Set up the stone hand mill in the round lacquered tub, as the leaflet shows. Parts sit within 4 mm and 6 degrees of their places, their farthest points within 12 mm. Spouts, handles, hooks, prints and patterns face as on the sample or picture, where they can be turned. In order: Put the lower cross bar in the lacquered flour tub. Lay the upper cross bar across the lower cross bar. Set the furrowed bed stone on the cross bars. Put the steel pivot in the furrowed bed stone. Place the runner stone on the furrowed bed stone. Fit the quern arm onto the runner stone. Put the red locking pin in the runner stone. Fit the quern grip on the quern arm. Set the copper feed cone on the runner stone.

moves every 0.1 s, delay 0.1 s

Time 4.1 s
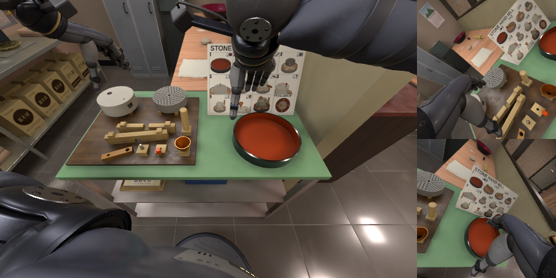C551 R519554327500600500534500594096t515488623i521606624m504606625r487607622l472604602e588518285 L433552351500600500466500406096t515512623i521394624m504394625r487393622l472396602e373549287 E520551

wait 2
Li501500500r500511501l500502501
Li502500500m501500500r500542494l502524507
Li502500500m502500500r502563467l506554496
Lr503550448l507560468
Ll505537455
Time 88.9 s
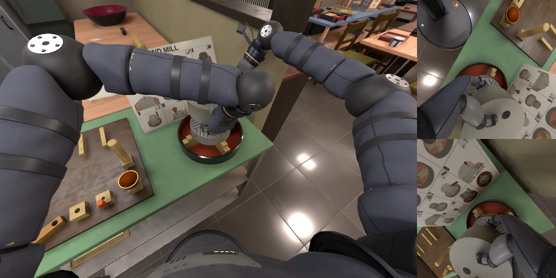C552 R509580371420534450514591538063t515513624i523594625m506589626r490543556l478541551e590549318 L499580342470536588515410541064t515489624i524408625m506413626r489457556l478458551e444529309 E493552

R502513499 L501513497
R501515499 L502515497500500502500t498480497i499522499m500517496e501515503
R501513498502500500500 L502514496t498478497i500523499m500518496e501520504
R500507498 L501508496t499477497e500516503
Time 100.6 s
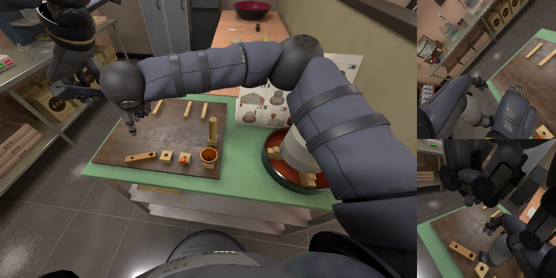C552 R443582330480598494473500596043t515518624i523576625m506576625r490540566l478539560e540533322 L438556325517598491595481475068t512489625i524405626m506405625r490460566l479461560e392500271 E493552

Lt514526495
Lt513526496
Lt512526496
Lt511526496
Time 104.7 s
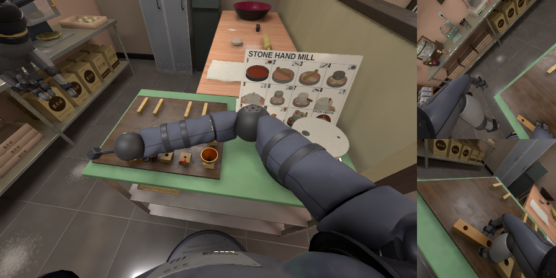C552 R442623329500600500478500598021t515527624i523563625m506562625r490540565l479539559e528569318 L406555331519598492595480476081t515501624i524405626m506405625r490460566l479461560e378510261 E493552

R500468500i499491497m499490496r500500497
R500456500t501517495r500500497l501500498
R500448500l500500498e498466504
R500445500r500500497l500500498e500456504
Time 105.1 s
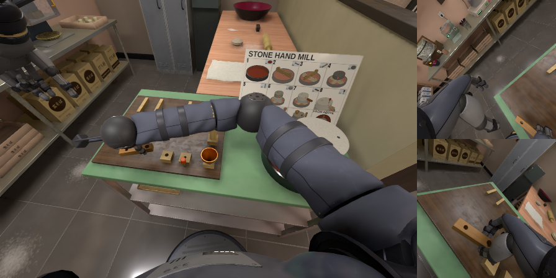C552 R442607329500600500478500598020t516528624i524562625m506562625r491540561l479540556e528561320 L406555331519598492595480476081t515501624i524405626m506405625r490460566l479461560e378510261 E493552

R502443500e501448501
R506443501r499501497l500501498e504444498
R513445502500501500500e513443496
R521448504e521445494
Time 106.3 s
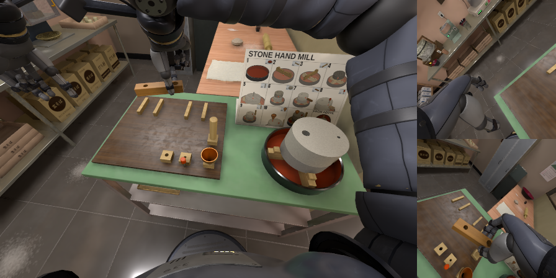C552 R480550334500600501486499599020t515527624i524562625m506562625r490543555l478542551e561514317 L405555331519598492595480476081t515501624i524405626m506405625r490460566l479461560e378510260 E493552

R555486504499503499500
R555488503500503499500
R556491502500504499500
R556493501500504500500
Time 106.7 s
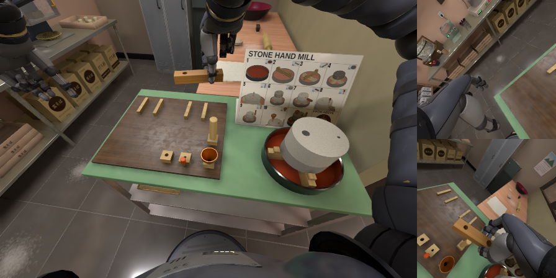C552 R504544336500600500491500600020t515527624i524562625m506562625r490543555l478542551e583515312 L405555331519598492595480476081t515501624i524405626m506405625r490460566l479461560e378510260 E493552

R556495500500503500500
R557496499500503499500
R557498498499504499500
R556501497499504500500
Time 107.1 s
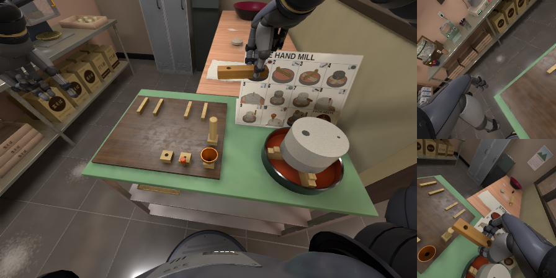C552 R530542336500600500497500600020t515527624i524562625m506562625r490543555l478542551e604521303 L405555331519598492595480476081t515501624i524405626m506405625r490460566l479461560e378510260 E493552

R556503497500503500500
R556504496500503499500e537519462
R556506495500503499500
R556508494500503500500
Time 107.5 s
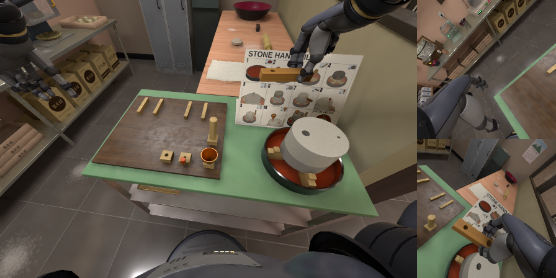C552 R555543334500600500502500600020t515527624i524562625m506562625r490543555l478542551e621529288 L405555331519598492595480476081t515501624i524405626m506405625r490460566l479461560e378510260 E493552

R555510493500504500500
R554512493500504500500
R554514492500503499500
R554516491500503499500
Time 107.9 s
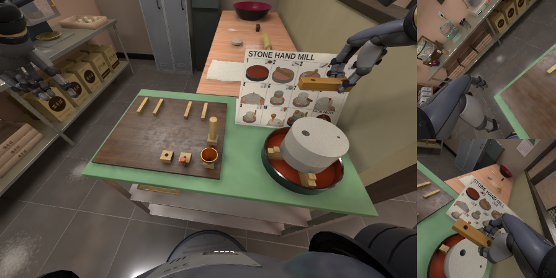C552 R576548331499600500506500600020t515527624i524562625m506562625r490543555l478542551e633541268 L405555331519598492595480476081t515501624i524405626m506405625r490460566l479461560e378510260 E493552

R552519491500503500500
R551521491500503500500
R550525490500503500500
R548528490500503500500e499517457
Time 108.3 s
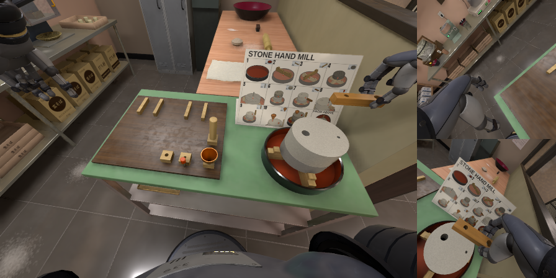C552 R603557327500600500511500599020t515527624i524562625m506562625r490543555l478542551e638550248 L405555331519598492595480476081t515501624i524405626m506405625r490460566l479461560e378510260 E493552

R545531490500503499500e497516460
R542535490500503499500e495515462
R537541491500502500500
R531544492500502500500
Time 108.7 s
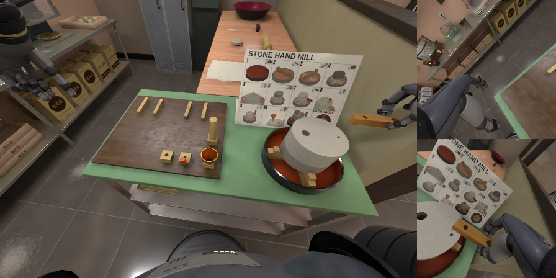C552 R622573322500600500515500599020t515527624i524562625m506562625r490543555l478542551e636557229 L405555331519598492595480476081t515501624i524405626m506405625r490460566l479461560e378510260 E493552

R523545494e493507477
R515543496e494508482
R508534498
R503523499
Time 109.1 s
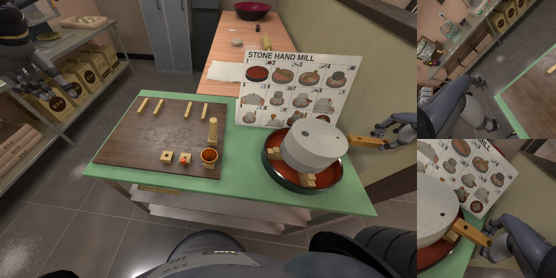C552 R632593320500600499517501599020t515527624i524562625m506562625r490543555l478542551e633561219 L405556331519598493595480477081t515501624i524405626m506405625r490460566l479461560e378510261 E493552

R500511500
hold
hold
hold
hold
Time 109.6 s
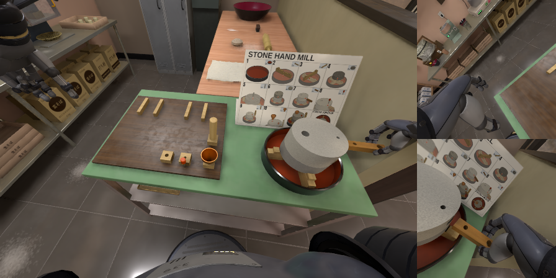C552 R632597320500600500517500599020t516527624i524562625m506562625r490543555l478542551e633561217 L405556331519598492595480476081t515501624i524405626m506405625r490460566l479461560e378510260 E493552

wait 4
R496500501500499501500
R493500502500498502500
R492500502500499502500
R492499501
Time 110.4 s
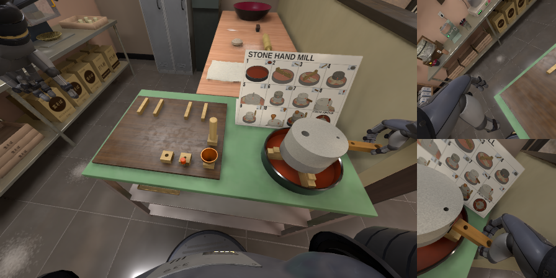C552 R630597320499600500515501599020t516527624i524562625m506562625r490543555l478542551e633561218 L405556331519598492595480476081t515501624i524405626m506405625r490460566l479461560e378510261 E493552

R492499501
R493500501
hold
hold
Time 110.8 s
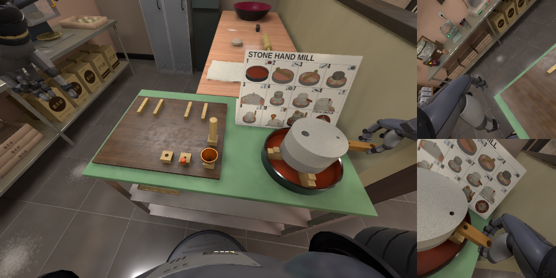C552 R627597321498600500515501599020t516527624i524562625m506562625r490543555l478542551e633560218 L405556331519598492595480476081t515501624i524405626m506405625r490460566l479461560e378510261 E493552

hold
hold
Rt500517495i499492498m500490496
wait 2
R494499501500499500500
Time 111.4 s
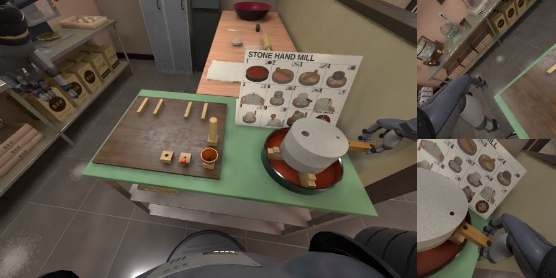C552 R627597321498600500515501599020t515527624i524562625m506562625r490543555l478542551e633560218 L405556331519598492595480476081t515501624i524405626m506405625r490460566l479461560e378510260 E493552

R489500502
R486500503500499500500e502501504
R485500504500498501500e502502505
R487500505500498501500e502500505
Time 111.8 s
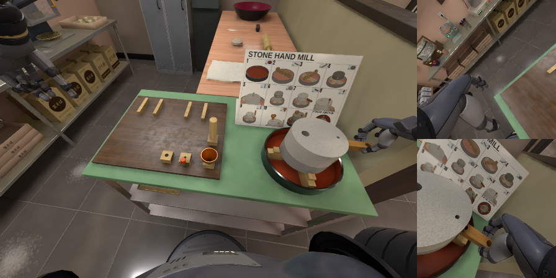C552 R624597322498600500515501599020t515527624i524562625m507562625r490543555l478542551e634560219 L405556331519598492595480477081t515501624i524405626m506405625r490460566l479461560e378510260 E493552

R489499505500497500500e502498507
R490500505500497500500
R491499505500497500500
R494499503
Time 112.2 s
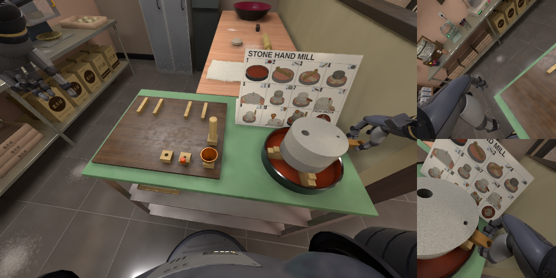C552 R618596324498600500511501599020t515527624i524562625m507561625r490543555l478542551e634559222 L405555331519598493595480476081t515501624i524405626m506405625r490460566l479461560e378510261 E493552

hold
R499500501
hold
hold
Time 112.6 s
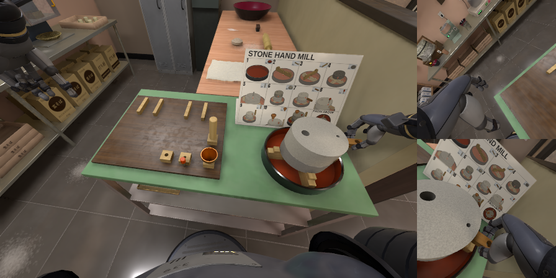C552 R617596325498600499509501600020t515527624i524562625m507561625r490543555l478542551e635559223 L405555331519598493595480476081t515501624i524405626m506405625r490460566l479461560e378510261 E493552

R500499501
R500499502
hold
hold
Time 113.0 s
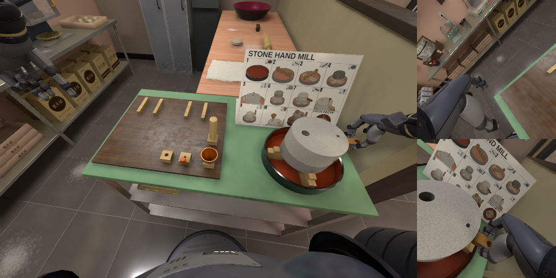C552 R617596325497600499509501600020t515527624i524561625m507561625r490543555l478542551e635558224 L405555331519598493595480476081t515501624i524405626m506405625r490460566l479461560e378510261 E493552

hold
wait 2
Rt501509498i499497499m500495499
R499499500t501500500i500499500m500499500
R499498500t500498500i500501500m500501500
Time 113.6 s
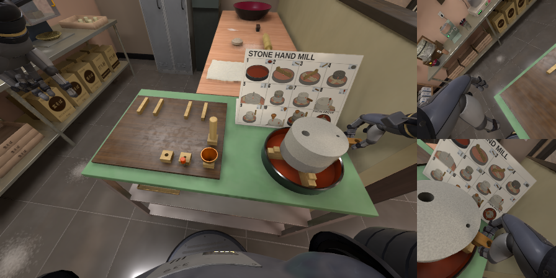C552 R617596325497600499509501600020t515527624i524562625m507561625r490543555l478542551e635558224 L405555331519598492595480476081t515501624i524405626m506405625r490460566l479461560e378510260 E493552

Rt500498500i500503500m500503500
R500499500t500497500i500504500m500504500
Rt500494500i500509500m500510500r500499502l500499501
Rt500497500r500498506l500499503
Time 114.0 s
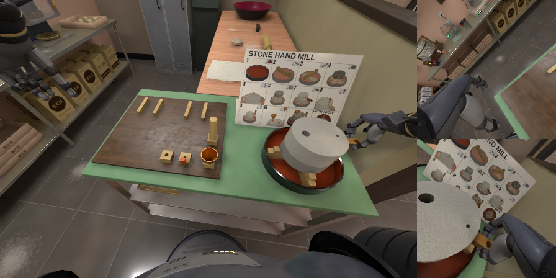C552 R617596325497600500509501600026t515523625i524565625m507564626r490543555l478542551e635558224 L405555331519598492595480476081t515501624i524405626m506405625r490460566l479461560e378510260 E493552

R500500500r500499504l500499503
Rt500501500i500502500r500497504l501499506
Rr500498504
Rl501499504
